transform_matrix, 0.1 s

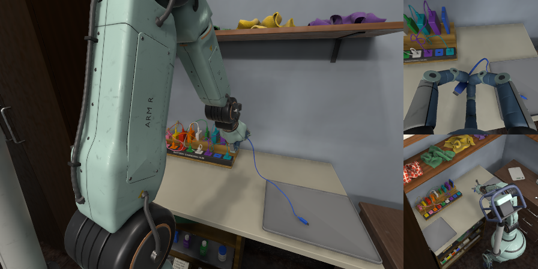R 515 -73 238, 71 -11 -69, -44 -84 -32, 3, tips 0 -12 133, 2 3 133, -12 7 131. Base. Camera -150 -185 551, 85 35 -40, 38 -93 0
matrix: 0.549 -0.436 0.713 0.515 -0.530 -0.841 -0.107 -0.073 0.646 -0.319 -0.693 0.238; gripper: 0.003; thumb: 0.000 -0.012 0.133; index: 0.002 0.003 0.133; middle: -0.012 0.007 0.131
base: 0.000 0.000 0.000

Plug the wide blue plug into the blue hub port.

matrix: 0.584 -0.223 0.780 0.531 -0.339 -0.941 -0.015 -0.019 0.737 -0.255 -0.625 0.231; gripper: 0.000; thumb: 0.000 -0.007 0.130; index: -0.002 -0.001 0.129; middle: -0.008 0.004 0.129
